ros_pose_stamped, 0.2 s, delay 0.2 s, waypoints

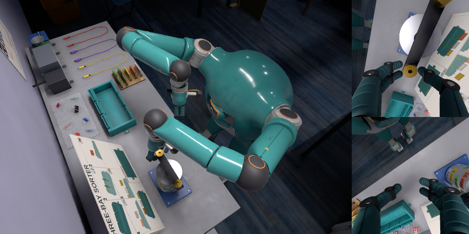R 320 -79 216, 0 -1 -100, 59 81 0, 37, tips 0 -27 146, 12 27 147, -12 27 147. L 485 21 189, 1 0 -100, 97 23 1, 31, tips 0 25 145, 12 -24 147, -12 -24 146. Base. Camera 648 343 1007, -32 -43 -84, -81 59 0
right_pose: {position: {x: 0.3202, y: -0.0788, z: 0.2165}, orientation: {x: 0.309, y: 0.951, z: -0.002, w: 0.002}}
right_gripper: {position: 0.0369}
right_thumb: {thumb_x: 0.0000, thumb_y: -0.0273, thumb_z: 0.1455}
right_index: {index_x: 0.0115, index_y: 0.0267, index_z: 0.1467}
right_middle: {middle_x: -0.0115, middle_y: 0.0266, middle_z: 0.1467}
left_pose: {position: {x: 0.4854, y: 0.0212, z: 0.1894}, orientation: {x: 0.619, y: 0.785, z: 0.004, w: 0.002}}
left_gripper: {position: 0.0312}
left_thumb: {thumb_x: 0.0000, thumb_y: 0.0246, thumb_z: 0.1454}
left_index: {index_x: 0.0115, index_y: -0.0238, index_z: 0.1467}
left_middle: {middle_x: -0.0115, middle_y: -0.0236, middle_z: 0.1462}
base: {forward: 0.0000, left: 0.0000, turn_left: 0.000}

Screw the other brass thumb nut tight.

right_pose: {position: {x: 0.3198, y: -0.0783, z: 0.2163}, orientation: {x: 0.309, y: 0.951, z: -0.001, w: 0.001}}
right_gripper: {position: 0.0366}
right_thumb: {thumb_x: 0.0000, thumb_y: -0.0274, thumb_z: 0.1455}
right_index: {index_x: 0.0115, index_y: 0.0278, index_z: 0.1466}
right_middle: {middle_x: -0.0115, middle_y: 0.0270, middle_z: 0.1466}
left_pose: {position: {x: 0.4851, y: 0.0218, z: 0.1897}, orientation: {x: 0.377, y: 0.926, z: 0.001, w: 0.002}}
left_gripper: {position: 0.0203}
left_thumb: {thumb_x: 0.0000, thumb_y: 0.0170, thumb_z: 0.1436}
left_index: {index_x: 0.0115, index_y: -0.0176, index_z: 0.1454}
left_middle: {middle_x: -0.0115, middle_y: -0.0187, middle_z: 0.1452}
base: {forward: 0.0001, left: 0.0002, turn_left: 0.000}
